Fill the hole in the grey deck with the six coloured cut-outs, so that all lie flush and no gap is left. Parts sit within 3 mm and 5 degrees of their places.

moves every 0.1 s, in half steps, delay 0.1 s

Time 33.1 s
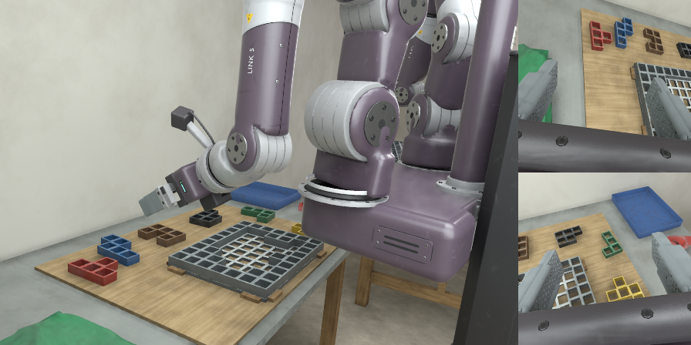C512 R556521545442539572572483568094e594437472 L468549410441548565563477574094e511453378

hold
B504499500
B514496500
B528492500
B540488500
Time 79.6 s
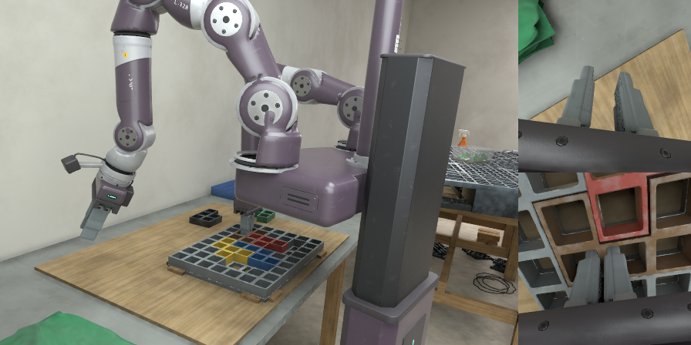C512 R496620554499600501451500413008e501493551 L418582444458591504462478590025e449461442

R503500500500500500517
hold
hold
hold
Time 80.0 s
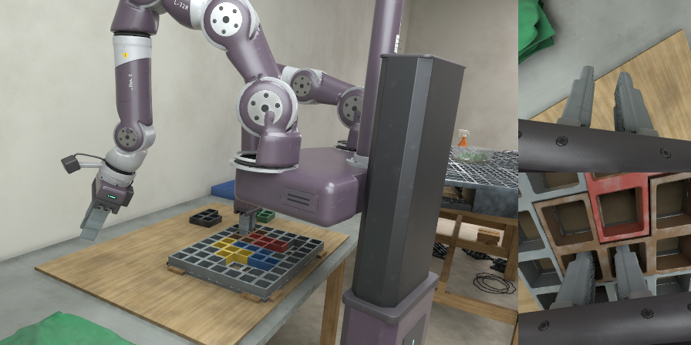C512 R496620554499600501451500413025e501493551 L418582444458591504462479590025e449461442

R502496499
R502486499
R503474500
R503452500
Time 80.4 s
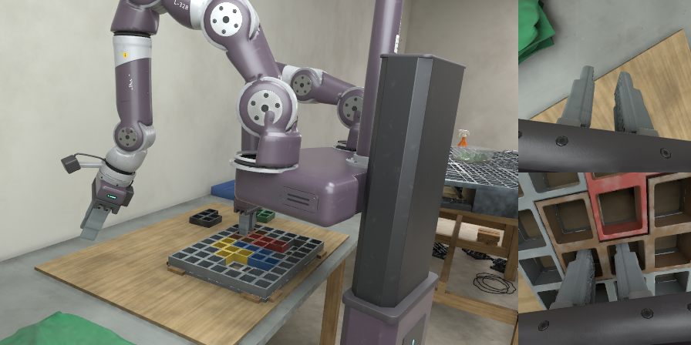C512 R496618554499600501451500413025e501492551 L418582444458591504462479590025e449461442

R502434506503500503500
R505446525511498517500
R507470549523496528500
R514488582534496534500
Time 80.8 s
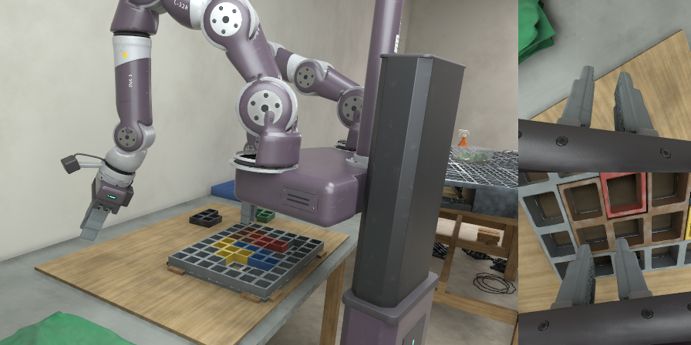C512 R497607559488599509452502412025e506481552 L418582444458591504462478590025e449461442

R522494610540496532500
R530496623535494520500
R537498625524496504500
R540500623508496488500
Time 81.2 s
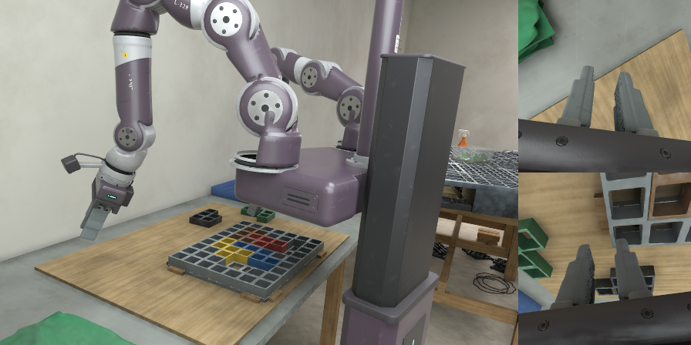C512 R501606580473592529454514412025e515484563 L418582444458591504462478590025e449461442

R541504617494496477500
R542518603473494468500
R540528589458494465500
R530530561460496471500
